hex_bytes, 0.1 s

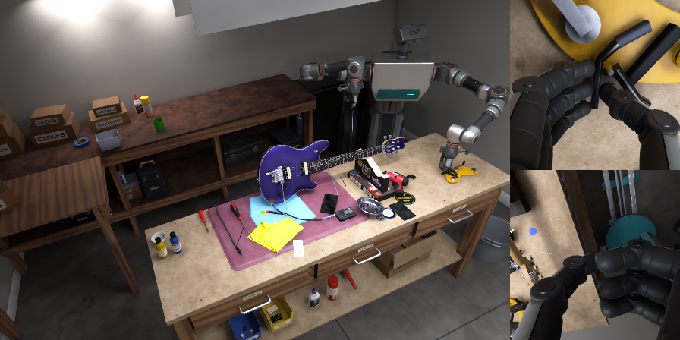R 502 991 1881, 1 100 -1, -23 1 97, 0, tips 0 -1 145, 23 11 109, 0 11 108, -23 11 109. L 1015 1301 1631, -1 100 -2, -36 -3 -93, 4, tips 0 13 145, 23 -9 147, 0 -9 147, -23 -10 146. Base. Camera 1331, -4 60 80, 100 7 0

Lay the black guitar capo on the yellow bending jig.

800800800800800800FFF800800800800800800800800800800800800800800800800800800E878008288048007E68028007E68028007E6802800800800
